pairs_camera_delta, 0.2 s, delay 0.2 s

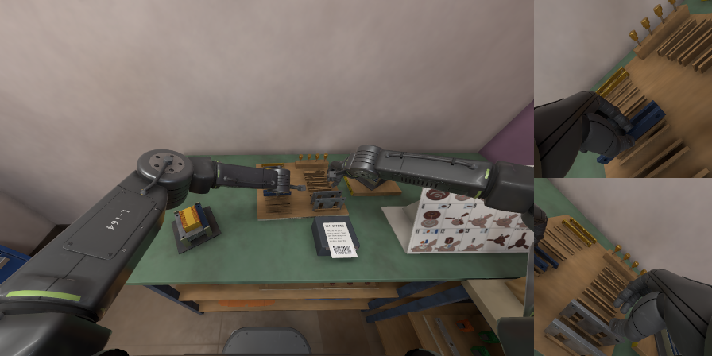R 236 14 642, 0 70 72, -6 -72 70, 14, tips 12 26 104, 19 53 105, 6 53 105, -9 33 55, -19 34 49. L 42 58 721, 0 68 73, 6 73 -68, 1, tips 12 -33 104, 19 -46 105, 5 -46 105, -8 -34 51, -17 -34 46. Base. Head 0 46. Camera 1464, 0 -69 -72

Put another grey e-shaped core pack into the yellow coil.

R: position x=+0 y=+0 z=+0 grip=+1 thumb thumb_x=+0 thumb_y=+0 thumb_z=+0 index index_x=+0 index_y=+0 index_z=+0 ring ring_x=+0 ring_y=+0 ring_z=+0 little little_x=+0 little_y=+0 little_z=-1 | L: position x=-30 y=-52 z=-64 rotation rx=-5.6 ry=-1.7 rz=-10.2 grip=-1 thumb thumb_x=+1 thumb_y=-15 thumb_z=-6 index index_x=-1 index_y=+8 index_z=-3 middle middle_x=+0 middle_y=+7 middle_z=-4 ring ring_x=+0 ring_y=-1 ring_z=-3 little little_x=+0 little_y=-1 little_z=-2 | base forward=+0 left=+0 turn_left=+0.0 | head pan=+0.1 tilt=+0.0
